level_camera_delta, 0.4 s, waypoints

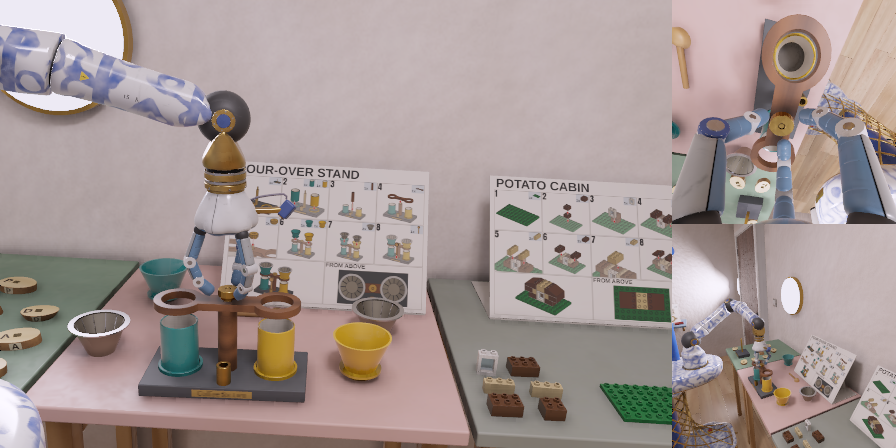R -143 371 843, 3 100 0, -28 1 -96, 40, tips 0 -28 147, 24 14 147, -25 14 146. Base. Camera 537, 2 30 95, 100 -5 0

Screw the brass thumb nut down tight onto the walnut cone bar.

R500500501497403500501t500500500i499500500m500500500 B500500500
